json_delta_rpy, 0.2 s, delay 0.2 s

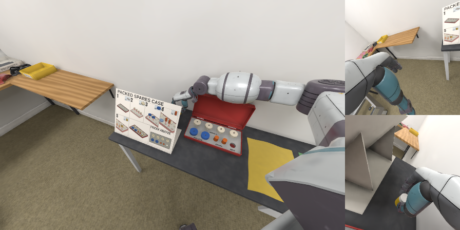R 684 -291 896, -2 2 -100, 77 64 0, 23, tips 21 36 153, 30 79 154, 6 80 154. L 421 550 1114, 0 0 -100, -100 0 0, 119, tips 21 13 152, 30 -130 154, 6 -130 154. Base. Head -22 48. Camera 163 -30 1486, 62 -25 -74, -38 -93 0

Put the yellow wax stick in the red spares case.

{"right": {"position": {"x": -31.6, "y": -16.7, "z": 6.2}, "rotation": {"roll": 0.0, "pitch": -0.5, "yaw": -4.5}, "grip": 0.07}}
